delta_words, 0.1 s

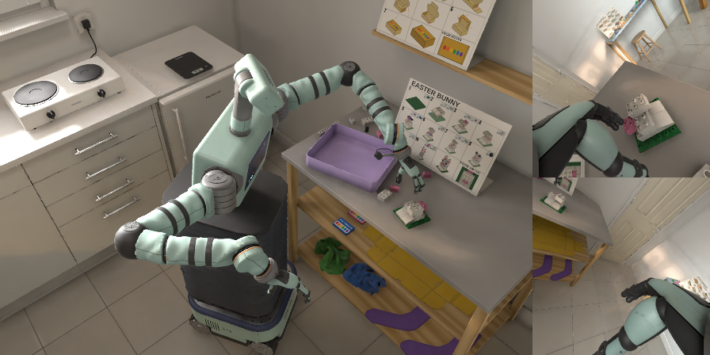R 7 1085 666, 0 100 0, 98 0 -19, 81, tips 13 -10 103, 18 89 104, 3 90 105. L 453 1201 1170, 4 100 1, -65 2 76, 63, tips 13 -2 105, 17 -77 106, 3 -77 106. Base. Camera 1298, -3 70 72, 100 5 0

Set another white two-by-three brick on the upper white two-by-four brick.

R right 0 tipaway 0t500500500i500500500m500500500 L left 15 up 1 away 59 ccw 14 tipleft 1 open 7t500504500i500497500m500496500 B500500500
